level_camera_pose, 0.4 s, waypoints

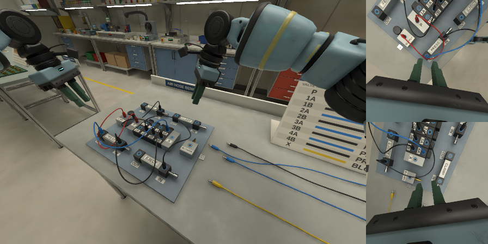R 46 227 395, -26 96 -1, -5 0 100, 23. L -359 228 381, 27 96 2, 0 2 -100, 23. Base. Head -1 41. Camera 427, 0 65 76, 100 0 0
R511557349474596499495500600023 L410557345527596502500502400023 B500500500 E500500

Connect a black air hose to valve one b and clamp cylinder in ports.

R536557350502600500494500600023 L422557348498600502498502400023
